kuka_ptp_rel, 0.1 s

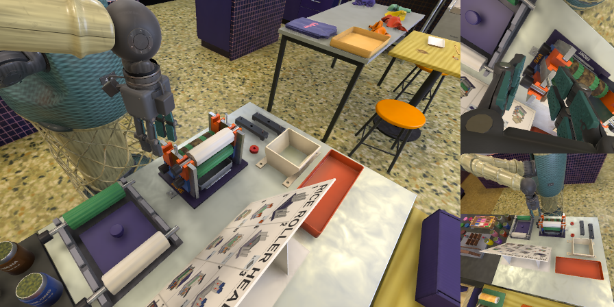R joints 137 45 55 122 -62 -75 57, 593 -165 1063, 0 0 -100, -11 99 0, 43. Torso joints 582. Base. Camera 914 -418 1432, -32 60 -73, 86 51 5

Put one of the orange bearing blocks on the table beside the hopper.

PTP_REL {A1 0.32, A2 -1.31, A3 -0.21, A4 0.60, A5 0.35, A6 1.17, A7 5.06}
